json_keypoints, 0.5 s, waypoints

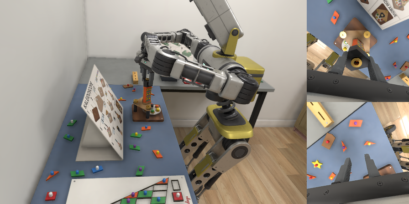R 339 -396 151, 0 0 -100, -94 34 0, 34. L 353 -141 201, 1 -1 -100, 50 -86 1, 48. Base. Camera 489 899 675, -15 -86 -49, -99 12 9
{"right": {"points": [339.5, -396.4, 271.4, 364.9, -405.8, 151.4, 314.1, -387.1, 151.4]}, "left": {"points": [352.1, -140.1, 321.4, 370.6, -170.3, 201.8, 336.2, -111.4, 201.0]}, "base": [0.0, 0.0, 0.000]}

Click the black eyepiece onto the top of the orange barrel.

{"right": {"points": [339.9, -396.0, 271.1, 365.2, -405.6, 151.1, 314.4, -386.8, 151.1]}, "left": {"points": [353.7, -142.8, 318.4, 368.9, -167.9, 198.5, 338.9, -118.2, 198.3]}, "base": [-0.1, 0.0, 0.000]}
